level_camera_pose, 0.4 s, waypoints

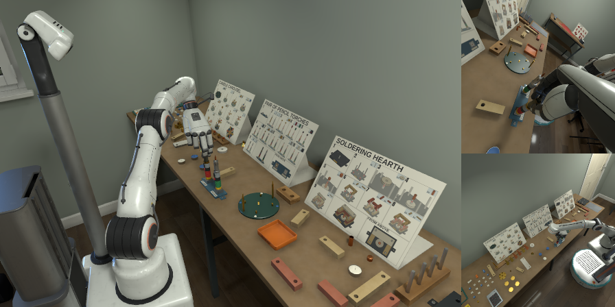R -157 660 1252, 0 100 0, 35 0 -94, 10, tips 21 51 177, 34 82 178, 9 83 179, -15 61 80, -31 59 73. Base. Camera 827, -3 48 88, 100 7 0
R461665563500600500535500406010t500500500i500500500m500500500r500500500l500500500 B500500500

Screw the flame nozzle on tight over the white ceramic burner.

R461665563500600501549501413010t499500500i500501500m500501500r500499500l500500501
